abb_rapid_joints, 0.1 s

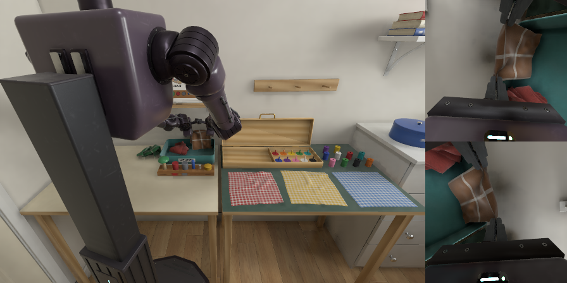R joints 35 8 -44 50 -11 -21 -45, 700 -30 942, 69 33 -64, 66 7 75, 2. L joints 36 14 -69 61 16 -50 -14, 662 87 939, 75 14 -65, -59 -30 -75, 2. Torso joints 938. Base. Camera -366 -422 1482, 83 29 -48, 32 -95 -2
T_ROB_R: MoveAbsJ [34.6,8.4,-44.2,50.1,-11.4,-20.7,-44.6], vmax, fine, tool0;
T_ROB_R: g_MoveTo 2.3;
T_ROB_L: MoveAbsJ [36.3,13.9,-69.2,61.0,16.0,-50.2,-13.8], vmax, fine, tool0;
T_ROB_L: g_MoveTo 2.4;
Set_torso [938.2];
Set_base [0.0,0.0,0.0];

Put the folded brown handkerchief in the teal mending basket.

T_ROB_R: MoveAbsJ [34.5,8.3,-44.6,49.9,-10.8,-20.9,-44.9], vmax, fine, tool0;
T_ROB_R: g_MoveTo 1.6;
T_ROB_L: MoveAbsJ [36.0,14.0,-69.2,60.9,16.2,-49.7,-13.6], vmax, fine, tool0;
T_ROB_L: g_MoveTo 0.2;
